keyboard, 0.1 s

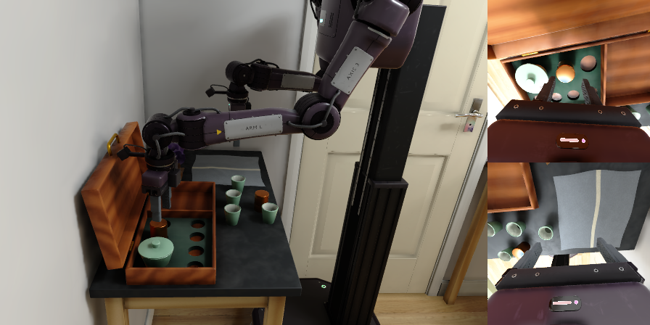R -2 433 1160, 0 100 0, -8 0 100, 110. L -173 501 789, 0 100 0, 19 0 98, 52. Base. Camera 600, 3 41 91, 100 -6 0

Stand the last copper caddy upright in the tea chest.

L> d14 r1 w10 e1
